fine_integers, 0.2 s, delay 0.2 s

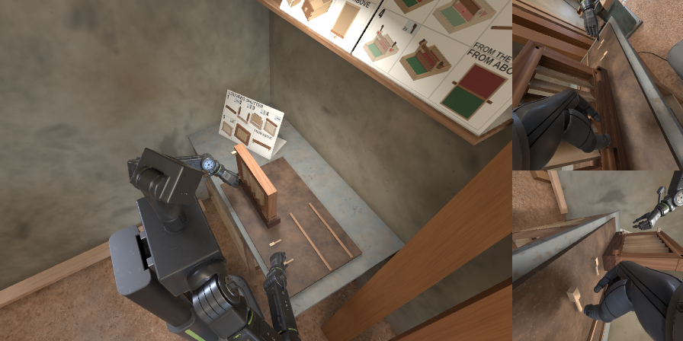R 368 -70 68, 65 1 -76, -2 100 0, 14, tips 13 21 105, 13 57 105, 5 36 63, -8 34 56, -18 33 50. L 332 372 140, 29 18 -94, -46 89 3, 13, tips 12 -21 105, 13 -58 106, 6 -36 62, -8 -34 56, -18 -32 50. Base. Camera 112 -436 1278, 25 57 -78, 88 -46 -5
36843,-7041,6760,-208,24374,98,1356,1274,2066,10505,1260,5722,10481,527,3642,6264,-838,3368,5616,-1805,3284,5043,33210,37178,13977,-6511,27335,1586,1349,1234,-2093,10463,1255,-5803,10561,562,-3601,6201,-821,-3397,5557,-1822,-3246,5002,0,0,0

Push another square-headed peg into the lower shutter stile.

36711,-7234,4320,-232,24461,36,1331,1274,2065,10407,1272,5739,10570,522,3640,6273,-838,3367,5512,-1740,3312,5018,33217,37165,13980,-6509,27335,1592,1379,1246,-2078,10466,1202,-5782,10554,558,-3623,6181,-823,-3386,5502,-1791,-3247,4940,2,-8,-3
